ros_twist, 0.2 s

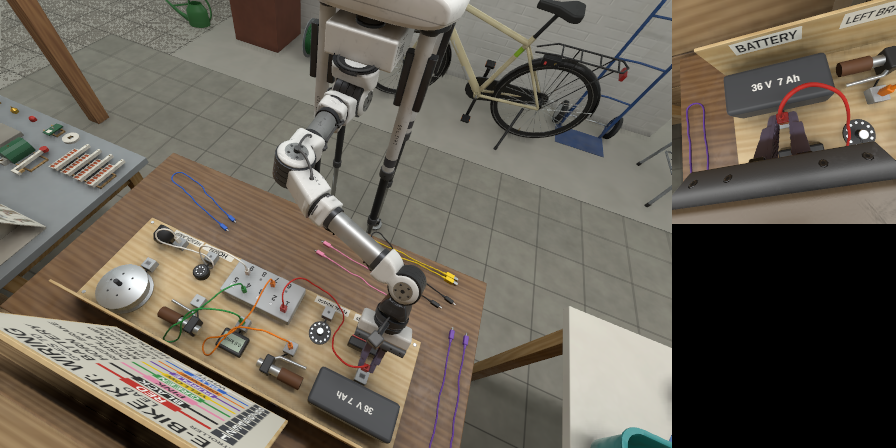R 871 328 919, 57 -1 -82, 0 -100 2, 15. Base. Camera 1041 255 1658, -54 -16 -83, -41 91 9

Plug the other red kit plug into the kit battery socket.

twist: {linear: {x: 0.014, y: 0.020, z: -0.109}, angular: {x: 0.01, y: -0.02, z: 0.04}}
gripper: {position: 0.000}
cmd_vel: {linear: {x: 0.000, y: 0.000}, angular: {z: 0.00}}
